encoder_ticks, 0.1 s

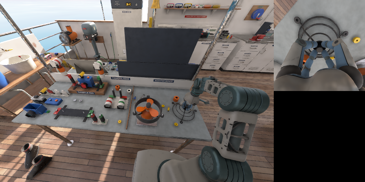R joints 67 -65 31 94 0 55 -105, 546 -172 80, 0 0 -100, -22 98 0, 26, tips 0 -22 157, 22 0 158, 0 23 158, -23 0 158. Torso joints 580. Base. Head 9 45. Camera 20 176 735, 70 11 -71, 16 -99 0
2814,1311,2406,3114,2048,2672,849,26,0,-22,157,22,0,158,0,23,158,-23,0,158,580,0,0,2048,2154,2560

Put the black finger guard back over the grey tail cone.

2810,1315,2385,3109,2050,2698,847,11,0,-7,149,-1,0,145,0,0,145,0,0,145,580,0,0,2048,2153,2560
